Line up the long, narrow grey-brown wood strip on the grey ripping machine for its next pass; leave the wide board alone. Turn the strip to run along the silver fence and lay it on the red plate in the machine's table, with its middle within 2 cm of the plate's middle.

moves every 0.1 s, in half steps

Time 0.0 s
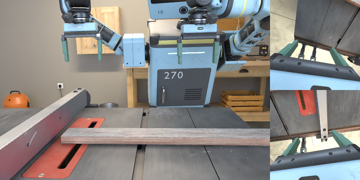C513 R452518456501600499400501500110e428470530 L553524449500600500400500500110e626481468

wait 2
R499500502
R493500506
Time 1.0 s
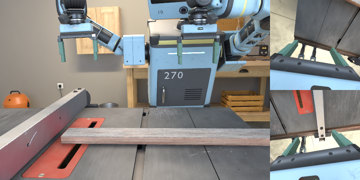C513 R447519461503600497400503500110e424475536 L553524449500600500400500500110e626481468

R481508523496496493500e481530530
R481512523496496493500e480534528
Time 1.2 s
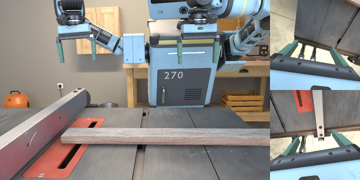C513 R445520463506600495400506498110e422478540 L553523449500600500400500500110e626481468

R485514522496494493500e480540526
R490516523496490493500e479544524
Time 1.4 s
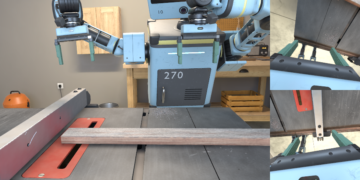C513 R443521466509599493400509496110e419482543 L553523449500600500400500500110e626481468

R495520520496488493500e480548520
R500522516494486493500e481550515
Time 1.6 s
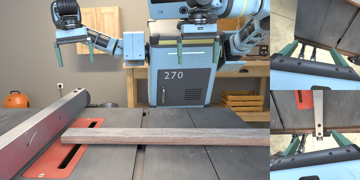C513 R442523468512599492401511491110e417488545 L553523449500600500400500500110e626481468

R505524513494486493500e482554511
R513522509494482491500e483556505
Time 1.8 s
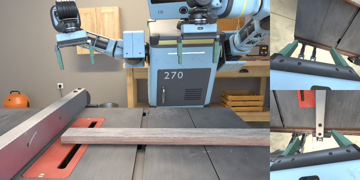C513 R443525469515598490402514486110e415493546 L553523449500600500400500500110e626481468

R518522506494480493500e485556498
R525522502494478493500e488554487
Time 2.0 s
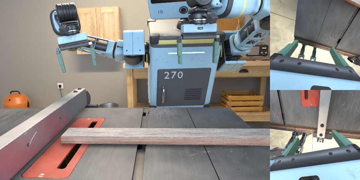C513 R444528470519598489404516478110e414499546 L553523449500600500400500500110e626481468

R530520496493476496500e491552480
R535514493491472496500e493550473
